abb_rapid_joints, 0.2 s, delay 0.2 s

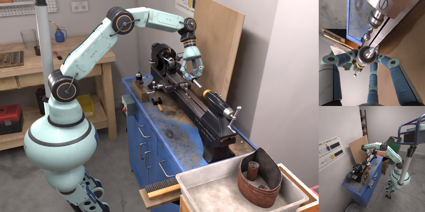R joints -5 37 66 -35 79 15, 602 -85 1130, -2 -55 -83, 100 -2 -1, 22, tips 0 -42 146, 9 4 146, 0 6 141. Torso joints 312. Base. Camera -49 -1218 1755, 32 79 -52, 93 -37 0
MoveAbsJ [-5.1,37.5,65.9,-34.5,78.9,15.3], vmax, fine, tool0;
g_MoveTo 22.4;
Set_thumb [0.0,-42.4,145.8];
Set_index [8.9,3.9,146.1];
Set_middle [0.1,5.5,141.0];
Set_torso [312.4];
Set_base [0.0,0.0,0.0];

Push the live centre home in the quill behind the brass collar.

MoveAbsJ [-5.2,40.3,67.1,-40.0,76.1,18.4], vmax, fine, tool0;
g_MoveTo 24.2;
Set_thumb [0.0,-5.2,131.2];
Set_index [-18.9,-20.6,117.9];
Set_middle [23.1,-13.2,115.4];
Set_base [0.1,0.1,0.0];
